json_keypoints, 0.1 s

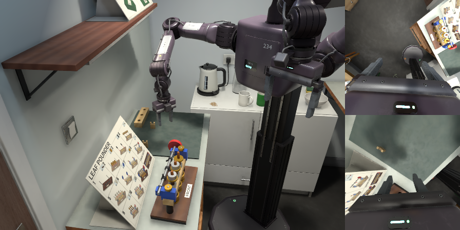R 368 -347 187, 0 1 -100, -99 12 0, 56. L 431 298 576, 0 0 -100, 0 -100 0, 110. Base. Camera 1044 599 930, -52 -68 -52, -78 63 -4
{"right": {"points": [368.0, -347.9, 307.2, 405.7, -351.5, 187.2, 330.7, -342.3, 187.2]}, "left": {"points": [431.1, 297.9, 696.0, 430.8, 232.8, 576.1, 430.8, 362.8, 576.0]}, "base": [0.0, 0.0, 0.000]}

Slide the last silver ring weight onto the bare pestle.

{"right": {"points": [343.3, -393.8, 293.4, 380.4, -398.2, 173.2, 305.3, -389.0, 173.5]}, "left": {"points": [431.0, 297.9, 696.3, 430.8, 232.9, 576.3, 430.8, 362.9, 576.3]}}
